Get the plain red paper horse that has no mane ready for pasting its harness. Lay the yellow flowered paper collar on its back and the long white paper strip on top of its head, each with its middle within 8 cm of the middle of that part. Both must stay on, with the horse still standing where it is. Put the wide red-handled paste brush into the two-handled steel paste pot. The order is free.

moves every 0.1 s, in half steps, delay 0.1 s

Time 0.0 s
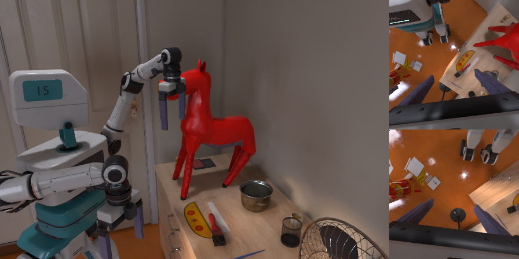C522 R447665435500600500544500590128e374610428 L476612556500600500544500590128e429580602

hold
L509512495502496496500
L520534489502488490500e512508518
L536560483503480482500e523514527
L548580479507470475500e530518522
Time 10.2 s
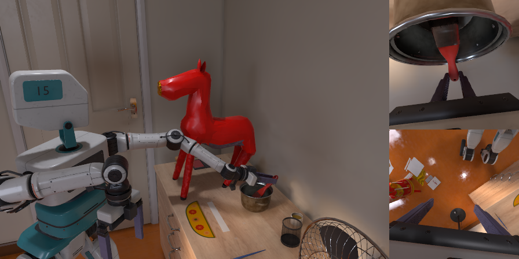C522 R447665435500600500544500590128e374610428 L595708608588535532467498594031e472654613

hold
hold
hold
hold
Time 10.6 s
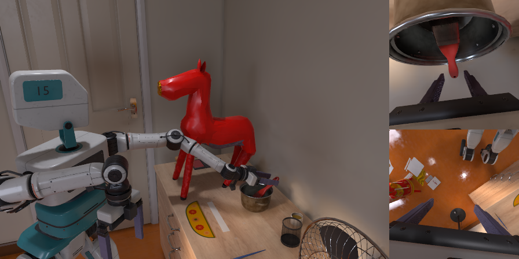C522 R447665435500600500544500590128e374610428 L595708608588535532467498594062e472654613

hold
hold
hold
R500498500 L500498500
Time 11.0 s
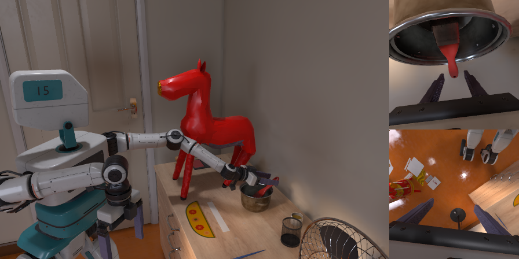C522 R448665435500600500544500590128e374610428 L595708608588535532467498594063e472654613

R500490500e500490500 L500490500e499490502
R500476500e500474500 L500476500e500476500
R500462500e500462500 L500462500e500462500
R500450500e501456503 L500450500e498454504
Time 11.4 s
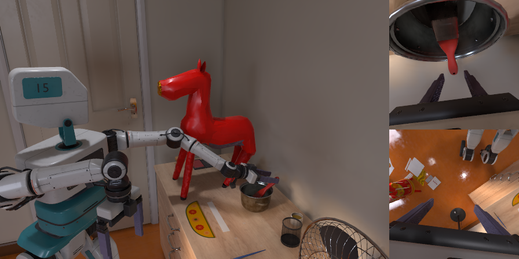C522 R448661435500600500544500590128e374608428 L595704608588535532467498594063e472651613

R500448500e501456503 L500448500e500452504
R500456500e500460500 L500456500e499456502
R500460500e500460500 L498462499e500460500
R500462500e500460500 L501462498e500460500
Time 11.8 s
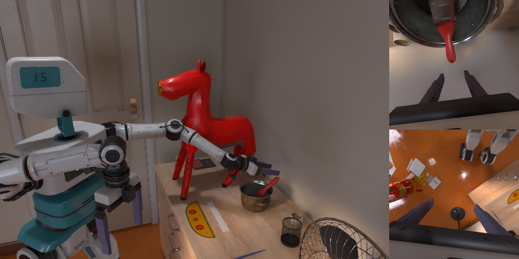C522 R448650435500600500544500590128e374598429 L595693608588535532467498594063e472641614

R500462500e500460500 L500462500e500462500
R500464500e498462499 L500462500e500462500
R500466500e499464497 L500466500e501464498
R500476500e498468495 L500476500e502470496
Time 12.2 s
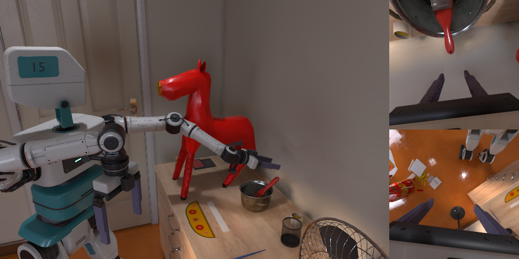C522 R448642435500600500544500590128e374589429 L595684608588535532467498594063e472633614

hold
hold
hold
R500498500
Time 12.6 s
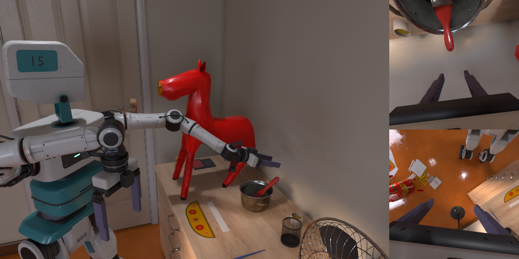C522 R448640435500600500544500590128e374585428 L595683608588535531467498594063e472629613

hold
L502500496496500500500
L508502486483502499500
L513504475469504502500
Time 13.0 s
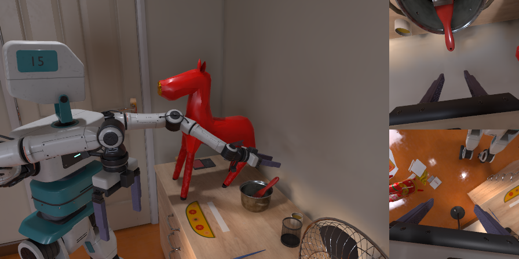C522 R448640435500600500544500590128e374585428 L595683608588535531467500594063e472629613

L516508463453504503500
L516508453442504503500
L513510449436502503500
L511510450434500502500
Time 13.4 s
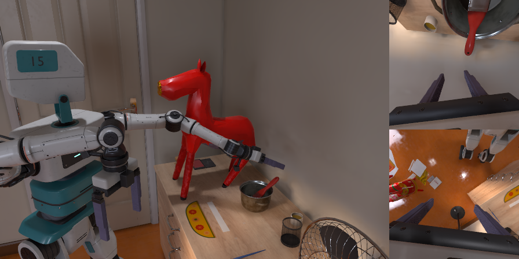C522 R448640435500600500544500590128e374585428 L599684600588545515469530590063e472630613

L509510449434498502500
L506512450435498504500
L503510453437496503500
L499510458439496504500
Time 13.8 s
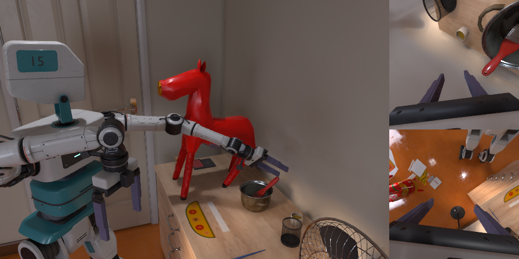C522 R448640435500600500544500590128e374585428 L601687588587549490466573559063e472633612

L494512458439494506500
L492512457438492508500
L488514458437492510500
L485514459434492511500
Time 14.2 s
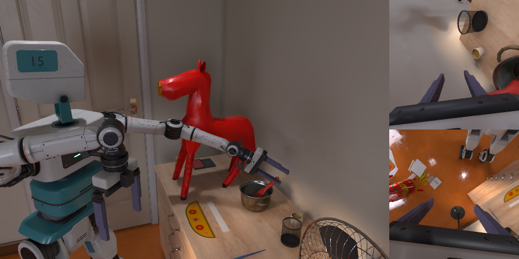C522 R448640435500600500544500590128e374585428 L600689580586545475460589524063e471640612

L482514462435492513500
L479514463436490516500
L475514463436490516500
L471516466436490518500
